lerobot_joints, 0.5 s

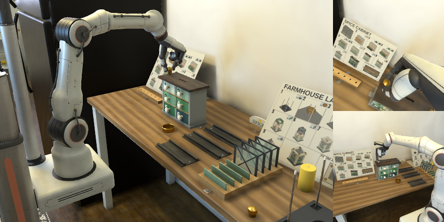R joints -18 6 90 -17 53 8, 660 221 238, 0 18 -98, 100 1 0, 11, tips 21 44 176, 22 89 178, 10 64 89, -15 61 79, -31 59 72. Torso joints 363. Base. Camera -218 -1162 694, 48 78 -39, 85 -53 -2
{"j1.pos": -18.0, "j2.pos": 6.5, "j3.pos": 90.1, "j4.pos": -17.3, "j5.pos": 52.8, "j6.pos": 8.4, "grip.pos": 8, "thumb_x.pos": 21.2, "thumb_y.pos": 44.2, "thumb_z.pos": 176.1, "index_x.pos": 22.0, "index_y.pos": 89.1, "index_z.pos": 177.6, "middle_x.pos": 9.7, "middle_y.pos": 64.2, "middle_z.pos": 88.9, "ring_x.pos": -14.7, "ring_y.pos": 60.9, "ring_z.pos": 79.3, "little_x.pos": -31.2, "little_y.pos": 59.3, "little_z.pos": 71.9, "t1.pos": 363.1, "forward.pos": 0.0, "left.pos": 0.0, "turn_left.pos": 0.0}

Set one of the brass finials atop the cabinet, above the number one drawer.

{"j1.pos": -18.0, "j2.pos": 6.5, "j3.pos": 90.5, "j4.pos": -17.2, "j5.pos": 52.4, "j6.pos": 8.6, "grip.pos": 13, "thumb_x.pos": 20.5, "thumb_y.pos": 39.9, "thumb_z.pos": 176.3, "index_x.pos": 21.5, "index_y.pos": 92.9, "index_z.pos": 178.2, "middle_x.pos": 9.7, "middle_y.pos": 64.3, "middle_z.pos": 88.8, "ring_x.pos": -15.0, "ring_y.pos": 61.4, "ring_z.pos": 78.9, "little_x.pos": -30.1, "little_y.pos": 58.6, "little_z.pos": 72.7, "t1.pos": 363.0, "forward.pos": -0.1, "left.pos": 0.2, "turn_left.pos": 0.0}
